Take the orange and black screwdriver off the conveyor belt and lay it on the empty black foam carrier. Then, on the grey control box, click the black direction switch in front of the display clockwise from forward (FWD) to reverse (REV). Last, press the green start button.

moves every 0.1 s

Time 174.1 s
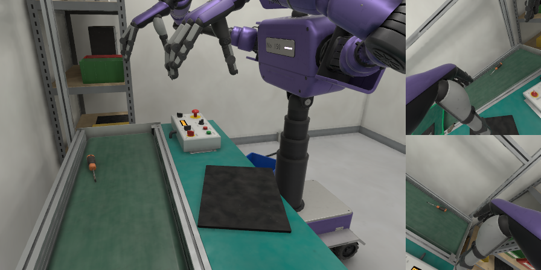C522 R439532583500600500403500475168t526482716i537682718m507683719r478684713l451681680e478492709 L502530474500600500597500525168t526519716i537318718m507317719r478316713l451319680e604499390

R501499501 L501499500
L501499501i499500500m500503500
Li497500500m500534497r500518502l500504502
Li493500499m501576474r501572489l503539511
R502499500 Li492500499m503591433r503601448l510592492
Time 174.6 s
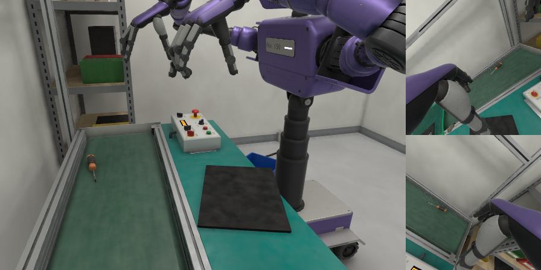C522 R439532583500600500403500476168t526482716i537682718m507683719r478684713l451681680e478493709 L502530474500600500597500525142t526519716i531318718m508383700r478375707l453351690e604499390

Li494500499m503561428r504580408l512602442
Li497500500m503523453r504533429l508559422
Lm501505483l502513444
Lm500501490l501499481
Lt500499500m500500492r500499493l501498491
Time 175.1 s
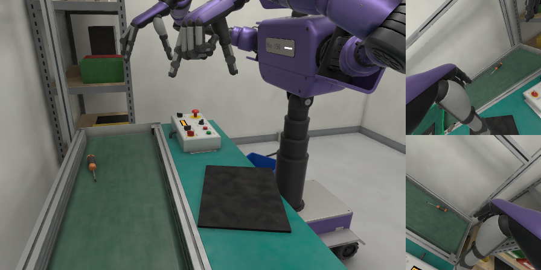C522 R439532583500600500403500476168t526482716i537682718m507683719r478684713l451681680e478493709 L502530474500600499597500525122t526519716i527318717m511424633r483431622l463433609e604499390

L498501501t500491502i500508502
L492505503500500501500t500487501i500511502l500499497
L483510505500499501500t500485501i500511501
L476514507499498502500t500489500i500512500
L470516509t500488500i500511500
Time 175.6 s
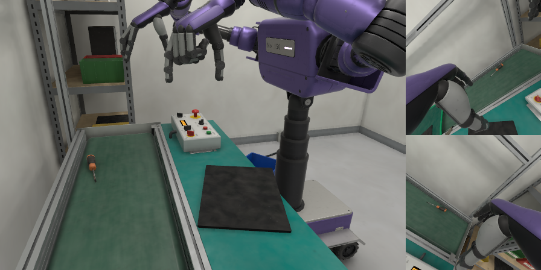C522 R439532583500600500403500476168t526482716i537682718m507683719r478684713l451681680e478493709 L493536476499600499596501526093t527499718i527337720m511424630r483430616l463432604e598501392

L466519511499498503500t500488500i500511500
L463522511499498504500t500489500i500511500e468511511
L462523510499498505500t500489500i500511500e469512512
L462522511499498505500t500490500i500511500e469511513
L461521511499498505500t500491500i500511500
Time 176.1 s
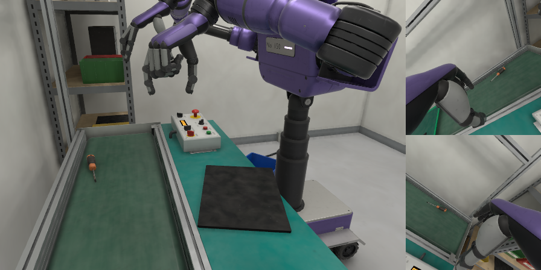C522 R439532583500600501403500476168t526482716i537682718m507683719r478684713l451681680e478492709 L472548482497600497595504530065t527481718i527355720m511424630r483430616l463432604e583503398

L461522512499498506500t500491500i500511500
L461523511499498506500t499491500i499512500
L462523510499498506500t499491500i499512493
L461522510500498506500t500491495i501513485e472514517
L462522511500497506500t500490489i502511480
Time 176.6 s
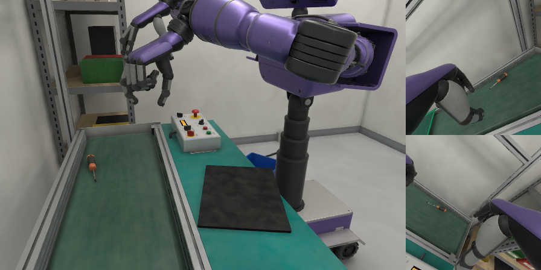C522 R439532583500600500403500476168t526481716i537682718m507683719r478684713l451681680e478493709 L450560487493600496594508533038t526465715i527378707m511424630r483430616l463432604e568508407

L461522511499498506500t501492487i502510487
L462522511499498507500t500498495i501503495
L463524511499497507500t500500499i501503499
L464526510499497507500t501497496e474520521
L464527510499497507500t502495489e475519522
